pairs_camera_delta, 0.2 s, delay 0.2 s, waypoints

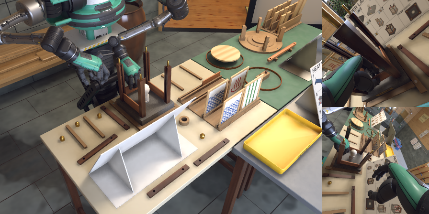R -244 -96 1081, -2 73 68, 96 -18 22, 38, tips 15 21 124, 24 73 125, 6 73 125, -10 40 66, -21 39 59. L -142 -100 1419, 6 77 64, -68 -44 59, 0, tips 15 -38 123, 24 -53 126, 6 -54 125, -10 -43 56, -22 -41 51. Base. Camera 980, 1 -74 -67

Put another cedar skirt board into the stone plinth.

R: position x=+0 y=+0 z=-1 grip=+1 thumb thumb_x=+0 thumb_y=+0 thumb_z=+0 index index_x=+0 index_y=+0 index_z=-1 middle middle_x=-1 middle_y=+0 middle_z=-1 ring ring_x=+0 ring_y=+0 ring_z=+0 little little_x=+0 little_y=+0 little_z=+0 | L: position x=+0 y=+15 z=+13 rotation rx=-0.3 ry=+0.0 rz=+0.0 grip=-1 thumb thumb_x=+2 thumb_y=-16 thumb_z=-6 index index_x=-3 index_y=+10 index_z=-4 middle middle_x=+0 middle_y=+7 middle_z=-4 ring ring_x=+0 ring_y=+0 ring_z=+0 little little_x=+1 little_y=+2 little_z=+2 | base forward=+0 left=+0 turn_left=+0.0
